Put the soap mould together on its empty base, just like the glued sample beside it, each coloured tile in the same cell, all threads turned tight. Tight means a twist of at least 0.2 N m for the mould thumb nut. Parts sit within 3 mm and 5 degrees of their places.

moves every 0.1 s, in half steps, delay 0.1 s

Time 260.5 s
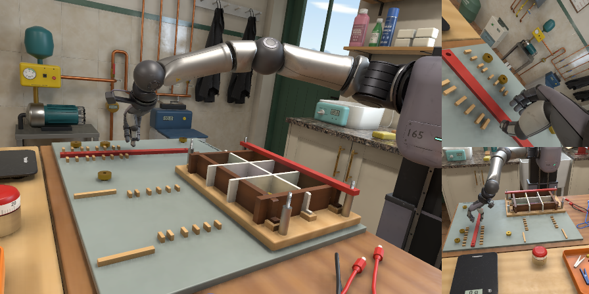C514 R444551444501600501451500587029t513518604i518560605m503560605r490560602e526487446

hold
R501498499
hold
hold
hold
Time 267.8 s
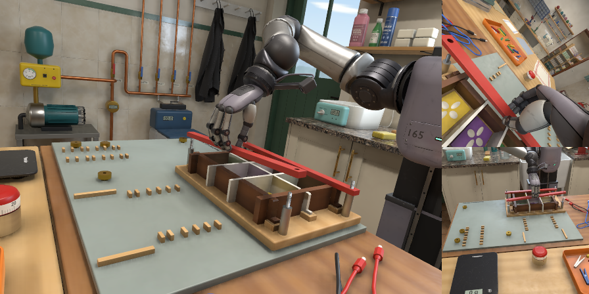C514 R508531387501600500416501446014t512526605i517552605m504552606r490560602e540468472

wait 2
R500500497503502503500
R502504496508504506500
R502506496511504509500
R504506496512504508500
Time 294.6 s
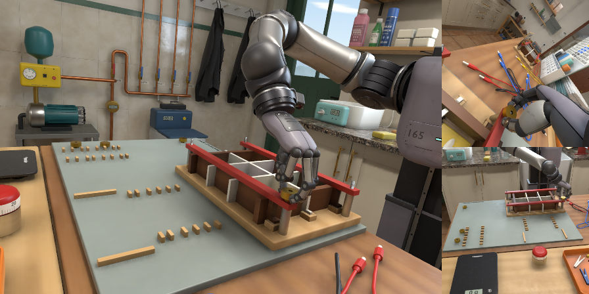C514 R529538354500600500547500412020t513523604i520555606m506556605r492537547e530471442

R503500500500458500500t500497500i500503500m500503500
R503500500500426500500t500497500i500504500m500504500
R501500499501398499500t500497500i500504500r500498503
R503498497501380499500i499502500m500501500r500498505
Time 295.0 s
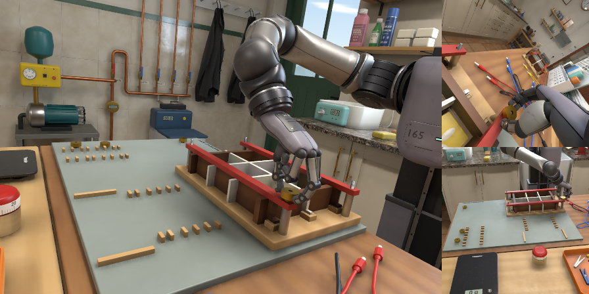C514 R529538354499600500567501426026t513520604i521558606m506559605r492537547e528475438

R503498497501374499500t500499500r500498506
R504498499500372500500r500499505
R504498499500370500500
R504498499500370500500r500500502
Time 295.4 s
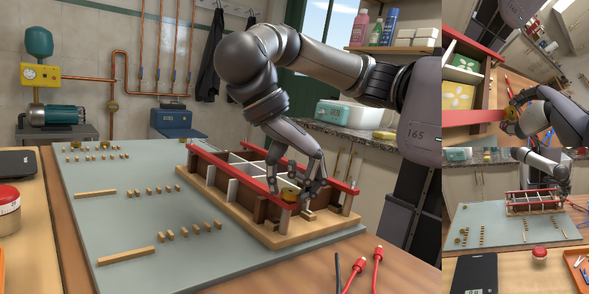C514 R529538354500600500600500493030t513518604i520560606m506560605r492534553e529482420

R503498497503372500500
R501498499501372501500
R503498500501372501500e545460439
R503498500501372501500e548436455
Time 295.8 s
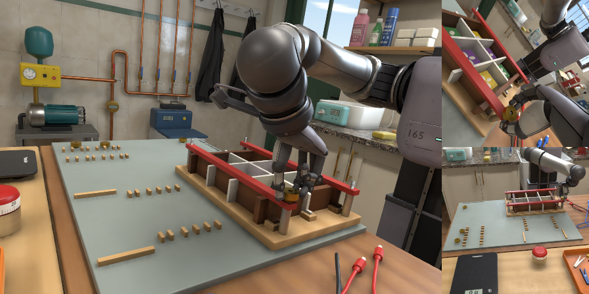C514 R529538353501600500574500567030t513518604i520560606m506560605r492534555e535484404

R503498500503372503500e547426469
R501498501501372501500e542424487
R500498503500372500500
R500496503501372499500e519434524
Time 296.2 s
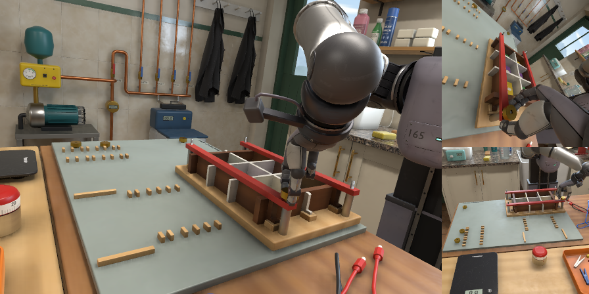C514 R529538353500600500504500600030t513518604i520560606m506560605r492534555e543472398

R501498501501372499500
R503498500500372500500
R503498500500372500500
R503498500500372500500
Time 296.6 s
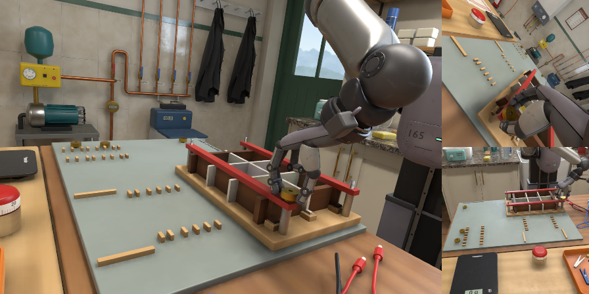C514 R529538354500600501431499572030t513518604i520560606m506560605r492534555e545461404

R503498500501372499500
R503498500501372499500
R503498500500372500500
R503498500500372500500
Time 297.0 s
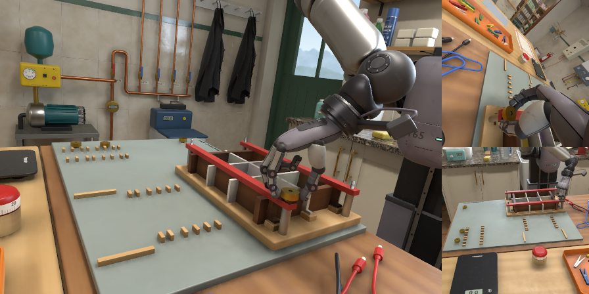C514 R529538354500600501400500500030t513518604i520560606m506560605r492534555e542456418

R503500500500374500500
R501498499500378500500
R501500501500386497500e491510567
R500498500499416499500e501498537
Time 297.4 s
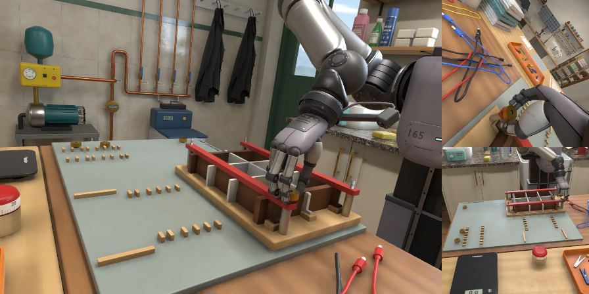C514 R529538354499600501430500428030t513518604i520560606m506560605r492534555e537457436

R497496497497454500500
hold
hold
hold
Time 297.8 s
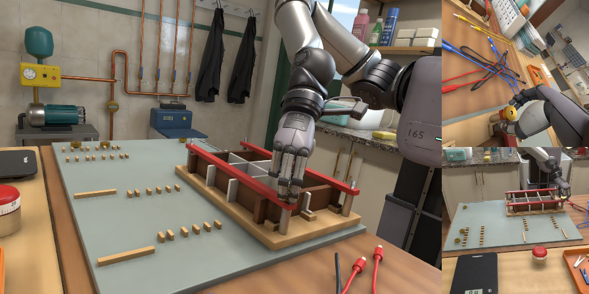C514 R529538354500600500462500408030t513518604i520560606m506560605r492534555e537457441

hold
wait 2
R501502499
hold
hold
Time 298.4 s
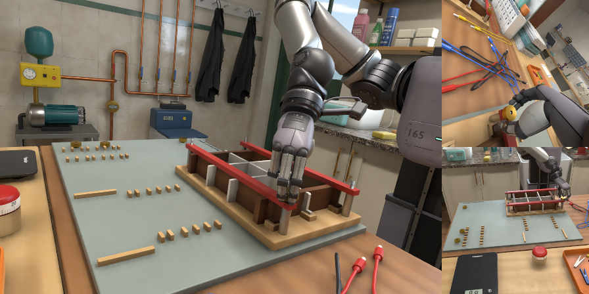C514 R529538354500600500462500408030t513518604i520560606m506560605r492534555e537457441

hold
R501498499500502500500t500502500i500497500m500498500
R501498499500506500500t500510500i500493500m500495500
R501498499500514500500m500495500
R503498500501522501500t500502500i500493500m500495500
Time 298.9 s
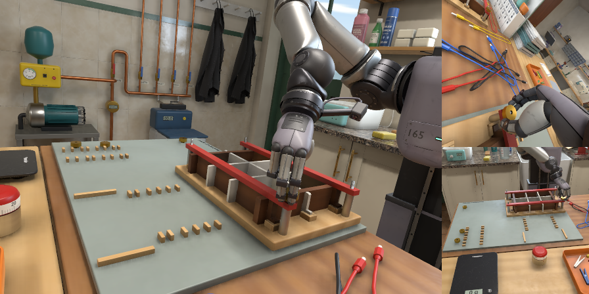C514 R529538354500600500460500409023t513522605i520557606m506557605r492534555e537457440

R501500499501542501500t500502499i500496499m500499500
R501500499500564500500t501511497i499492498m499495498r500500499
R503500500500590500500t503522493i498488496m499491496r500500497
R503498500499610501500t504527490i497485495m499488495
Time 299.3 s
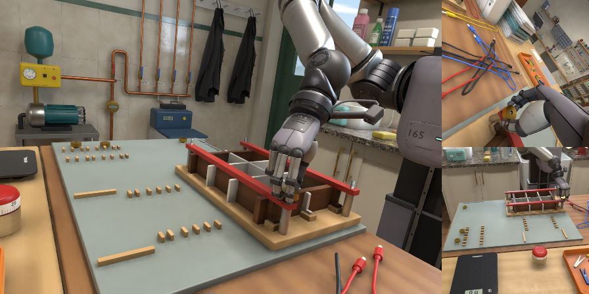C514 R529538354500600501435501424020t512523605i521555606m505555605r492534555e538455437

R501498499500622503500
R501498499500624503500t504526490i497484494r500500498
R501498499500624503500r500500498
R500498500499624501500r500500498
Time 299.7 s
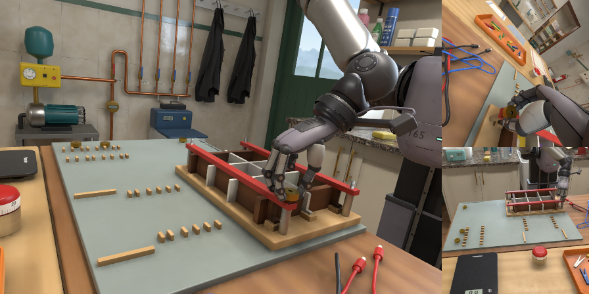C514 R529538354500600501401500488018t512524604i520554606m504554605r492534552e543453421

R500498500499626501500
R500498500500626500500i497486495r500500498
R500498500500624500500
R500498500500624500500
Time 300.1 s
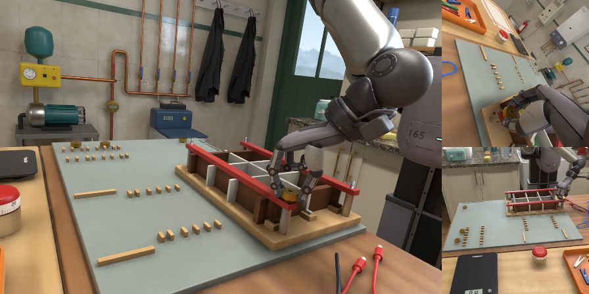C514 R529538353500600500421500562018t511524605i520554606m504554605r492534549e547457406

R500498500500624500500t506526490r500501498
R500498500500624500500
R501498501499624501500
R501498501499624501500
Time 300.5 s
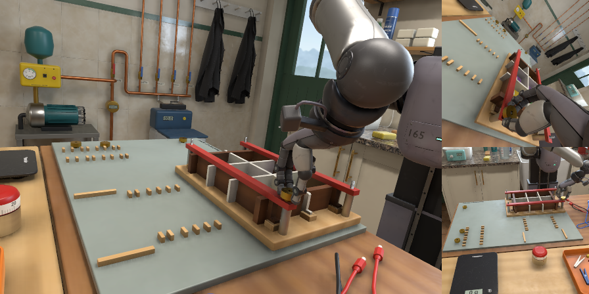C514 R529538353500600501487499599018t512524604i520554606m504554605r492535547e547466398

R500498500499624501500i498485495r500501500
R500498500500624500500
R500498500500624500500
R500500503500626500500e450524561
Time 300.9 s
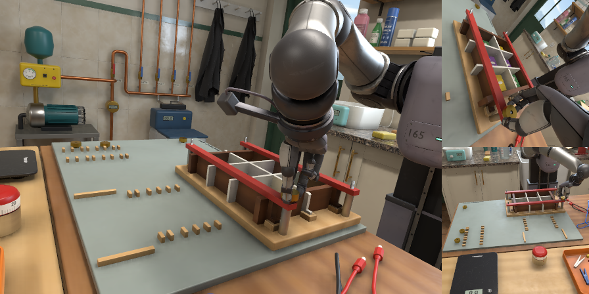C514 R529538353500600500560500580018t512524604i521554606m504554605r492536547e543473397

R500500503499626501500e436532587
R500500503499626501500e433538611
R501498501499624501500e444532620
R501498501499624501500i496484495e456524622
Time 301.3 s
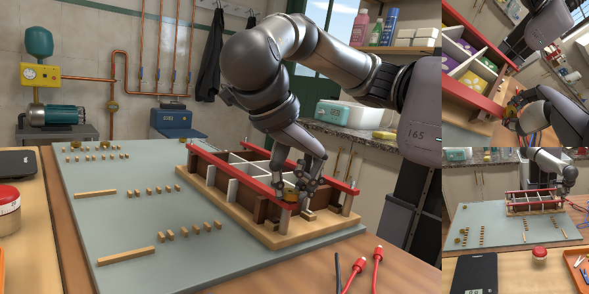C514 R529539353499600501599501515017t512524604i521554606m504554605r492536547e534478411

R501498501499626501500
R501498501497626500500
R501498501497626500500
R501498501497618500500
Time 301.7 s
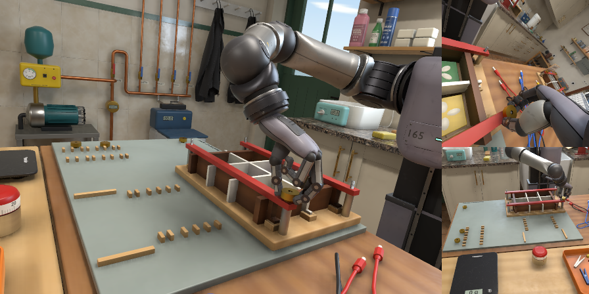C514 R529539353499600502581501441018t512524604i520555606m504554605r492536547e528479431

R503498500497582500500
hold
hold
Rt504522491i498485494m501491496
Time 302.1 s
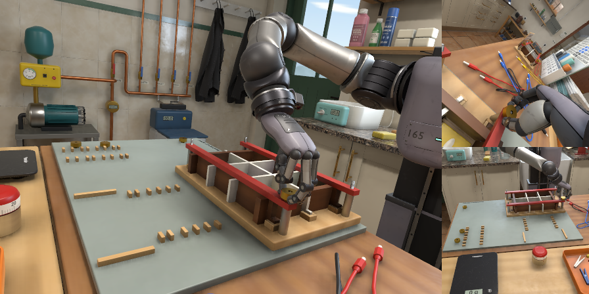C514 R529538354501600501547500412018t512524604i520555606m504554605r492536547e529473442

Rt504518494i498487495m501493497
Rt503514496i498490497m501495498
R503498500500496503500t501505499i499497499m500498499
R503498500500492503500t499500500i500501500m499500500
R503498500500478500500t500498500i500502500m499502500
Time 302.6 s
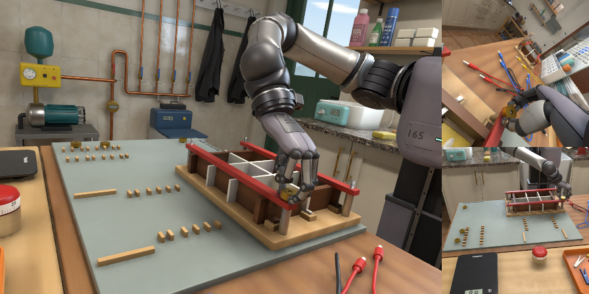C514 R529538353500600500548501412020t513523605i520556606m504555605r492536547e529473442

R503498500500458500500t500497500i499503500m500503500
R503500500500426500500t500496500i499504500m500504500
R503500500500396500500t500496500i499504500m501505500r500499504
R503500497501380499500t500498500m501503500
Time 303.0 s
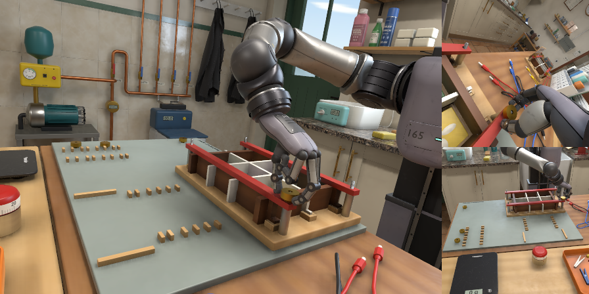C514 R529538354499600500573501432027t513520605i520560606m504559605r492536547e528477438

R503498497501374499500i500500499m501501500r500499505
R503498497501372499500r500499504
R504498499500370500500r500499504
R504498499500370500500
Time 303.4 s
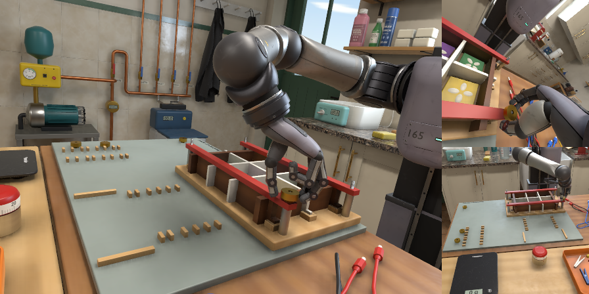C514 R529539354500600500600500503030t513518605i519561605m505561605r492534553e529483420

R504498499501372501500
R503498497501372501500e542484424
R501498499501372501500e545460439
R501496499501372501500e548438452
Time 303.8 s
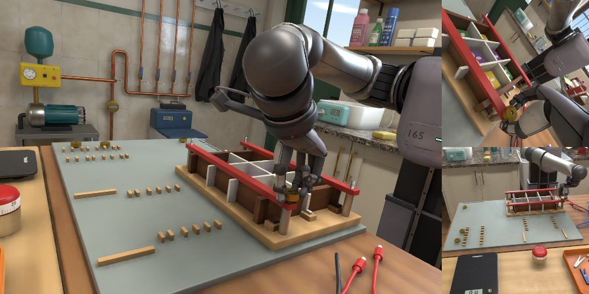C514 R529539353500600500567500574030t513518605i520561605m505561605r492534555e535484404

R501496501501372501500e544428471
R501498501501372501500e540424488
R501498501501372501500
R501498501501372501500
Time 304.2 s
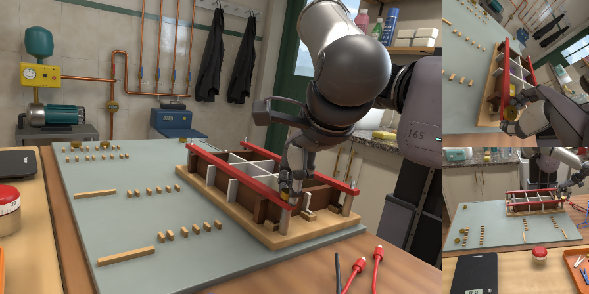C514 R529539353500600500494500600030t513518605i520561605m505561605r492534555e543472398

R501498501501372499500
R501498501501372499500
R501498501501372499500
R503498500500372500500
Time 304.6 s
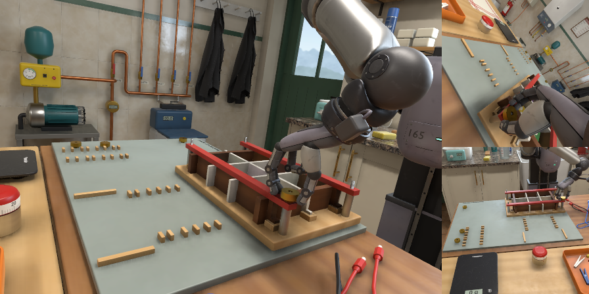C514 R529539354500600501424499565030t513518605i520561605m505561605r492534555e544463404

R504498499500372500500
R503498500500372500500
R503498500501372499500
R503498500501372499500
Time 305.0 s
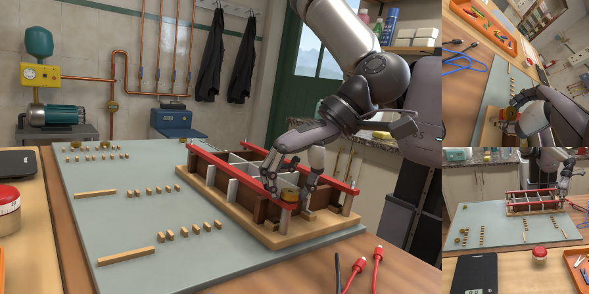C514 R529539353499600501401500490030t513518605i520561605m505561605r492534555e541457418

R503498500500374500500
R501500501499378499500
R501500501500384497500e493506568
R499498499499416499500e505494536
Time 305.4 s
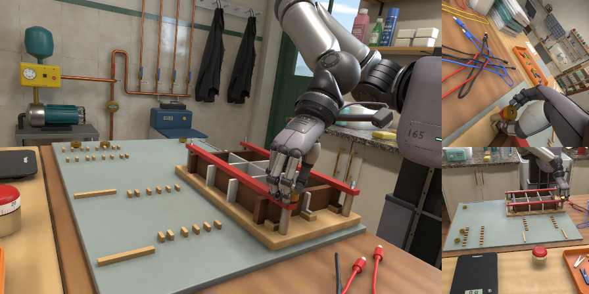C514 R529539354500600501437501422030t513518605i520561605m505561605r492534555e536458436

R499496496499456501500
hold
hold
hold
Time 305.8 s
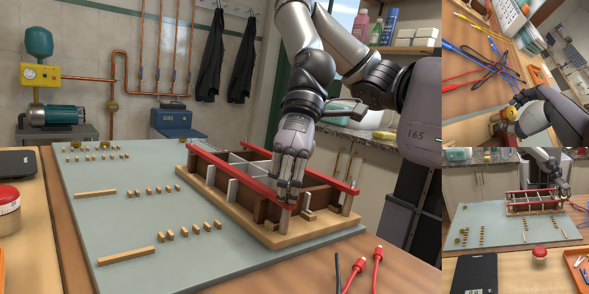C514 R529538354499600501461500408030t513518605i520561605m505561605r492534555e537458440

R500498500500502500500t500502500i500499500m500498500
R501498499500506500500t500506500i500491500m500490500
R501498499500512500500i500490500
R501500499500522500500t500505500i500495500m500495500
R503500500500542500500t500505499m500498499
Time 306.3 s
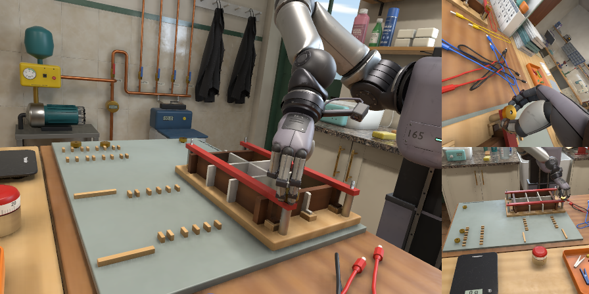C514 R529538354499600501458500409021t513522605i520556606m505555606r492534555e537457440

R504500502500566500500t502515496i499494498m500494497r500500498
R503500500500590500500t503523492i498489496m500490495
R501498499499608501500t504524490i498487495m500488494r500500497
R503498497500618503500t504525490i498485495m499487494
